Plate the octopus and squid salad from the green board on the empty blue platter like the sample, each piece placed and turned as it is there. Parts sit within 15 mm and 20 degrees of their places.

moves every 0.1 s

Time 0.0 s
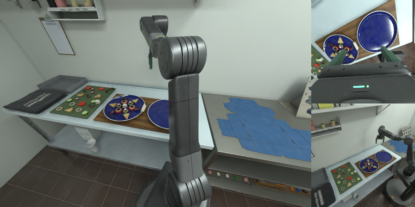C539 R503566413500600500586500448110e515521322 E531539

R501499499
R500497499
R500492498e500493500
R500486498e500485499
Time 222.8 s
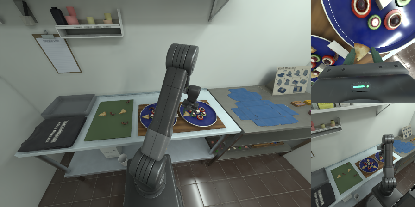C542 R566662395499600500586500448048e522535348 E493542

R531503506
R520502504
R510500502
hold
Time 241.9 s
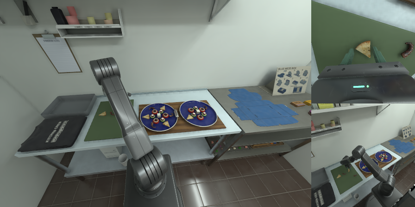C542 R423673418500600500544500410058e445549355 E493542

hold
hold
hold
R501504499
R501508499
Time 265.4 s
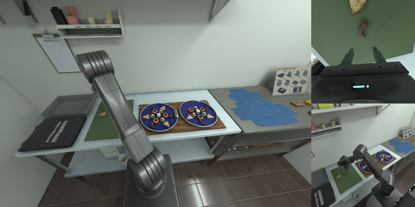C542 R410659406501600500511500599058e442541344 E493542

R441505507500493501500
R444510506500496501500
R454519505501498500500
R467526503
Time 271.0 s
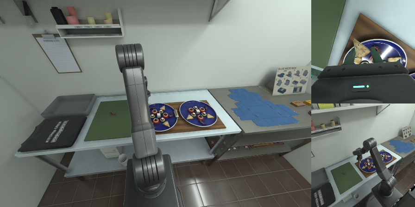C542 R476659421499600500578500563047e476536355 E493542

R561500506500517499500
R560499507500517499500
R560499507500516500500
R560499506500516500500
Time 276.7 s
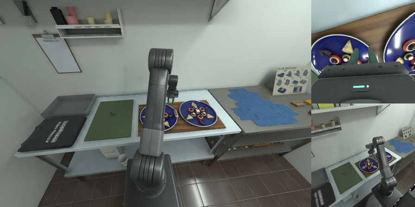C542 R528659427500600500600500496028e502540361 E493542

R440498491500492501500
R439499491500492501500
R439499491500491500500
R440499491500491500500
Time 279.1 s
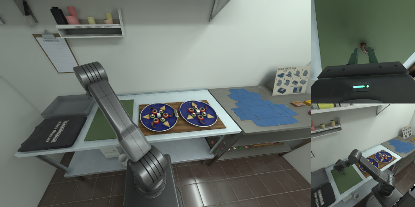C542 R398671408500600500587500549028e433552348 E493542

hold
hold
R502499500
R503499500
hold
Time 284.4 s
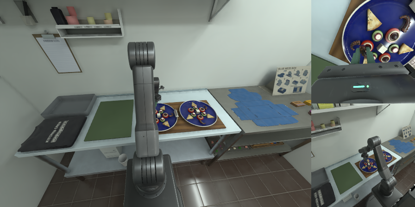C542 R498659418499600500569500428018e485534354 E493542

R549499504500520500500
R548499504500520500500
R547499503500521499500
R547499504500521499500
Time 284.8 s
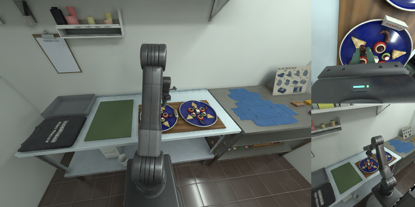C542 R520659421500600500542500409018e496536357 E493542

R548500504500520500500
R548501504500520500500
R548501504500520499500
R547502503500520499500
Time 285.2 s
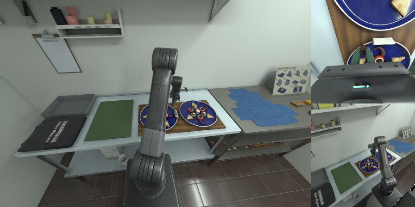C542 R541660423500600500512500401018e508540359 E493542

R547503504501520499500
R545504504500519500500
R542504503500516500500
R536504502500511499500
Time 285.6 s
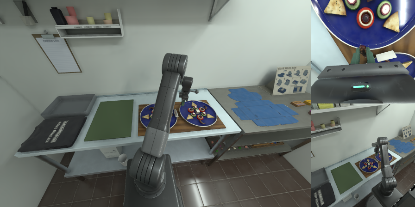C542 R561662425499600500486500401018e519547362 E493542

R530503502500507499500
R521502501501504500500
R514501500
R507500499500500499500
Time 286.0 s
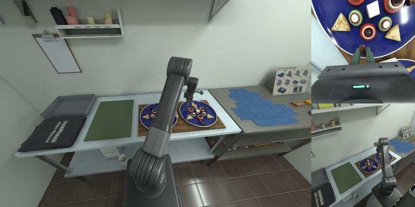C542 R570663426499600500480500402018e525551364 E493542

hold
hold
hold
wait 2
R498499499
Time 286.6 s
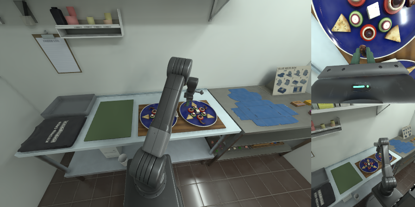C542 R570663426500600500481500402018e525551364 E493542

R497499499
hold
hold
hold
R499510500
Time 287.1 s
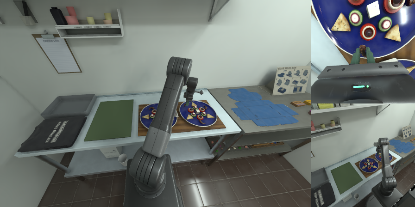C542 R569663426500600500481500402018e525551364 E493542

R498522500
R498523500
R499517499
R500511499
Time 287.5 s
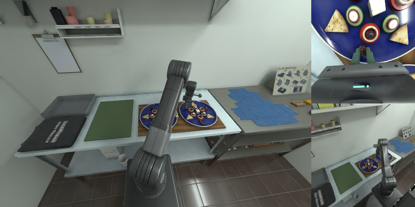C542 R569672426500600500481500402018e526556367 E493542

R500507498500500500507
R499503499
hold
R499499499
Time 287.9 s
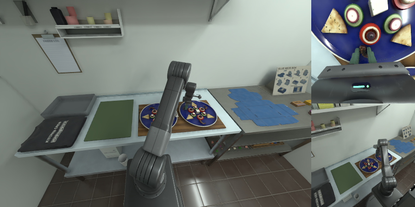C542 R569675426500600500481500402025e526557368 E493542

hold
hold
hold
R499497499
R499495499
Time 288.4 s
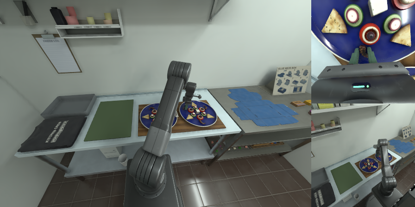C542 R569674426500600500481500402025e526557368 E493542

R499493499
R499490499
R499487499
R499484499
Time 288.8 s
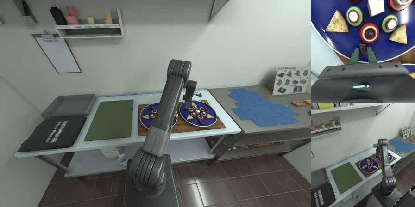C542 R569670426500600500481500402025e526555367 E493542

R500480499
R500478498501499500540
R501476497500497500540
R503473496500493500540
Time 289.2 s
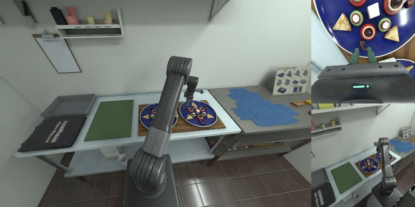C542 R570660425500600500484500401025e525550363 E493542

R506472493500488500540
R510472489500484500540
R513475486500481500540
R515477485500480500540
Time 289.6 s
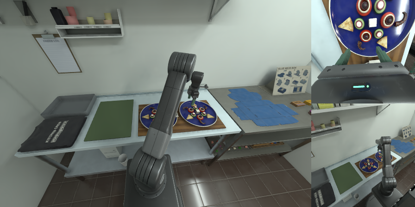C542 R575649421500600500510500401090e525544357 E493542

R516479484500480500530
R516479484500481500500
R515480485500481500500
R514482486500480500500
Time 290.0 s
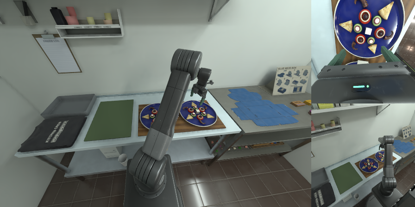C542 R582640414499600501540501408109e528540352 E493542

R512485487500482500500
R510486488500484499500
R508488490500488499500
R506490492500493500500
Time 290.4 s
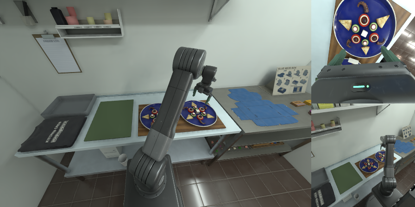C542 R587634410500600501559501419109e529538348 E493542

R505492494
R504494495
hold
R500498498
hold
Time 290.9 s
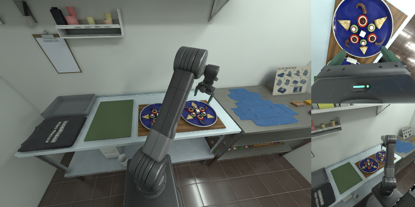C542 R588633409500600501559501420109e530537346 E493542

hold
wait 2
R499499500500499500500
hold
R499499499
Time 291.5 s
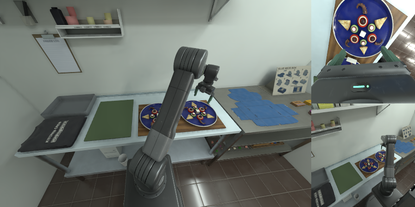C542 R588633409500600500560501420109e530537347 E493542

hold
hold
hold
hold
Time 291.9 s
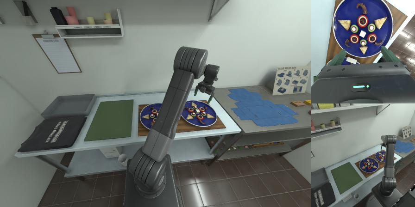C542 R588633409500600500560501420109e530537347 E493542

hold
hold
hold
hold
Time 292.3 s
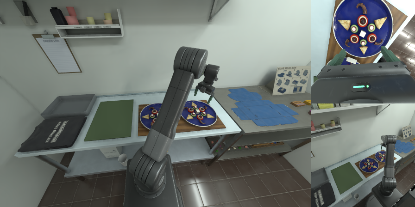C542 R588633409500600500560501420109e530537347 E493542

done
